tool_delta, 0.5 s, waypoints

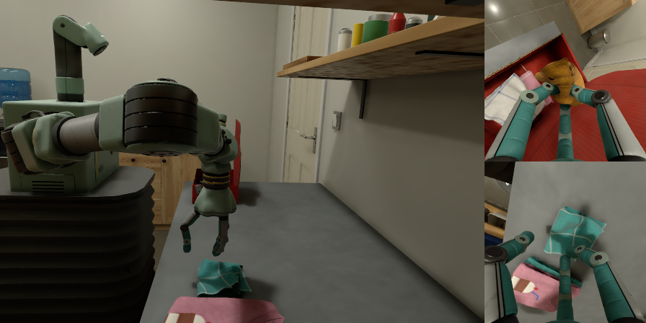R -50 351 710, 0 100 0, 100 0 2, 38, tips 0 -61 146, 9 5 146, -9 5 147. L -111 275 1431, -6 71 70, -5 -70 71, 10, tips 0 12 148, 13 -8 148, -10 -6 146. Base. Camera 443, 1 20 98, 100 -4 0

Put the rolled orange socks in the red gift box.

R500500500500500500501t500500500i500500501m500500500 L499532576499500499490t500488494i485510492m511507493 B500500500
